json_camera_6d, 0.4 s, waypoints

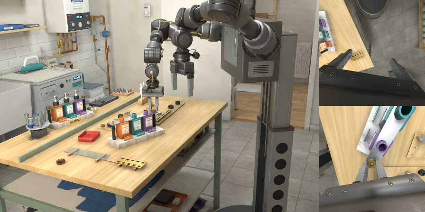R -30 15 1864, 3 95 30, -98 -2 19, 23. L 94 -66 1433, 3 95 30, 48 25 -84, 110. Base. Camera 709, -3 -95 -30
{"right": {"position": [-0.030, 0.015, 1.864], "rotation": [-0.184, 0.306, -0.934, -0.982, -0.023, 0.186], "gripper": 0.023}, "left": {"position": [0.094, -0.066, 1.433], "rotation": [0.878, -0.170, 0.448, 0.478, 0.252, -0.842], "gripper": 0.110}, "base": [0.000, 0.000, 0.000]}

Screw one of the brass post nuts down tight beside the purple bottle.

{"right": {"position": [-0.031, 0.015, 1.864], "rotation": [-0.923, 0.148, -0.355, -0.383, -0.266, 0.885], "gripper": 0.000}, "left": {"position": [0.094, -0.066, 1.433], "rotation": [0.878, -0.169, 0.448, 0.478, 0.252, -0.842], "gripper": 0.110}, "base": [0.000, 0.000, 0.000]}
